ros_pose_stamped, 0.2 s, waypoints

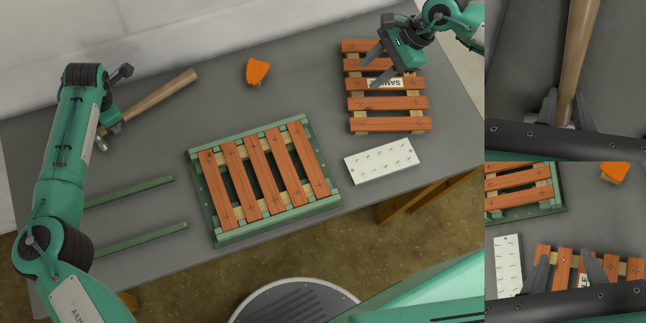R 551 -373 152, 7 49 -87, 99 -14 0, 48. L 766 200 19, -1 0 -100, -99 -17 1, 23. Base. Camera 198 132 1060, 30 -16 -94, -45 -89 0
right_pose: {position: {x: 0.5510, y: -0.3726, z: 0.1522}, orientation: {x: -0.730, y: -0.634, z: -0.193, w: 0.167}}
right_gripper: {position: 0.0481}
left_pose: {position: {x: 0.7663, y: 0.1997, z: 0.0193}, orientation: {x: 0.764, y: -0.645, z: -0.005, w: 0.002}}
left_gripper: {position: 0.0234}
base: {forward: 0.0000, left: 0.0000, turn_left: 0.000}

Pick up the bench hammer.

right_pose: {position: {x: 0.5509, y: -0.3726, z: 0.1524}, orientation: {x: -0.730, y: -0.634, z: -0.194, w: 0.167}}
left_pose: {position: {x: 0.7589, y: 0.2012, z: 0.0581}, orientation: {x: 0.765, y: -0.644, z: -0.004, w: 0.001}}
left_gripper: {position: 0.0011}
base: {forward: 0.0001, left: 0.0001, turn_left: 0.000}
